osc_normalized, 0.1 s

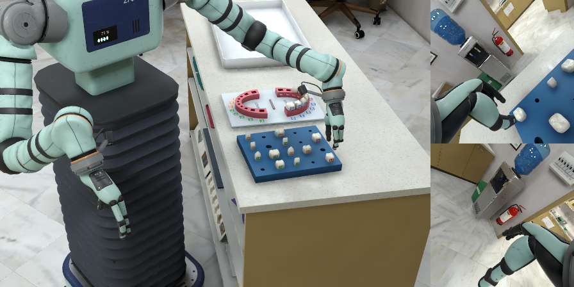R 476 -277 206, -1 0 -100, 100 0 -1, 81, tips 13 -10 103, 18 89 104, 3 90 105. L 469 423 86, 0 0 -100, -90 44 0, 18, tips 13 -18 104, 13 -61 105, 6 -37 62. Base. Camera 1292 -669 999, -64 52 -57, 63 77 0

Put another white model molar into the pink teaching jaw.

[0.000, 0.000, 0.000, 0.000, 0.000, 0.000, -1.00, 0.000, 0.000, 0.000, 0.000, 0.000, 0.000, 0.000, 0.000, 0.000, 0.000, 0.000, -0.010, 0.000, 0.000, 0.000, 0.57, 0.000, 0.000, 0.000, 0.000, 0.000, 0.000, 0.000, 0.000, 0.000, 0.000, 0.000, 0.000]
